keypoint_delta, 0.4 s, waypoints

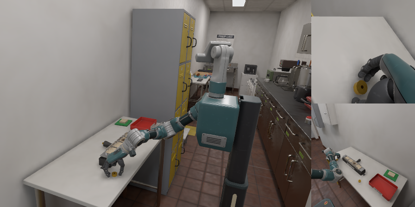R -175 650 894, 0 100 2, -99 0 -14, 40, tips 15 19 124, 24 74 126, 6 74 126, -10 41 66, -21 39 59. Base. Camera 665, 2 28 96, 100 -6 0

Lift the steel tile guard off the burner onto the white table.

R499434507501501498492498498t500497500i500503500m501503500r500500500l500500500 B500500500
